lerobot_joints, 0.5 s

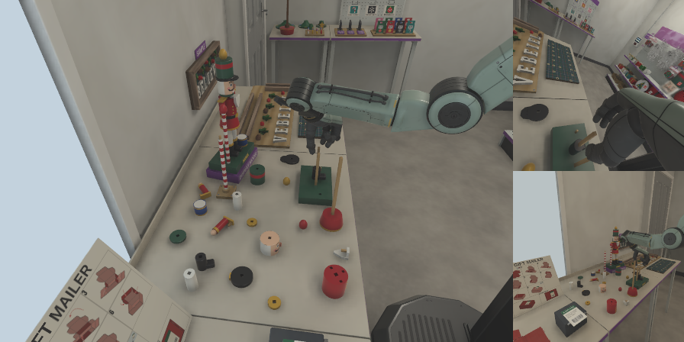R joints 13 29 63 -37 -105 110, 580 -248 167, 1 -4 -100, -62 -79 3, 43, tips 19 25 149, 31 87 150, 9 87 150, -13 48 80. Torso joints 841. Base. Camera 581 653 739, 18 -77 -61, -98 -21 -3
{"j1.pos": 13.0, "j2.pos": 29.1, "j3.pos": 62.6, "j4.pos": -36.7, "j5.pos": -105.3, "j6.pos": 110.1, "grip.pos": 38, "thumb_x.pos": 19.4, "thumb_y.pos": 24.6, "thumb_z.pos": 148.8, "index_x.pos": 30.9, "index_y.pos": 87.4, "index_z.pos": 150.2, "middle_x.pos": 8.7, "middle_y.pos": 87.1, "middle_z.pos": 149.6, "ring_x.pos": -13.4, "ring_y.pos": 48.3, "ring_z.pos": 79.8, "t1.pos": 841.3, "forward.pos": 0.0, "left.pos": 0.0, "turn_left.pos": 0.0}

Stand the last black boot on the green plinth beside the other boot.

{"j1.pos": 8.1, "j2.pos": 26.0, "j3.pos": 72.9, "j4.pos": -38.9, "j5.pos": -105.1, "j6.pos": 98.9, "grip.pos": 38, "thumb_x.pos": 19.2, "thumb_y.pos": 24.8, "thumb_z.pos": 148.8, "index_x.pos": 30.2, "index_y.pos": 86.9, "index_z.pos": 150.1, "middle_x.pos": 8.7, "middle_y.pos": 87.2, "middle_z.pos": 149.6, "ring_x.pos": -13.8, "ring_y.pos": 48.4, "ring_z.pos": 79.8, "t1.pos": 841.3, "forward.pos": 0.0, "left.pos": 0.0, "turn_left.pos": 0.0}
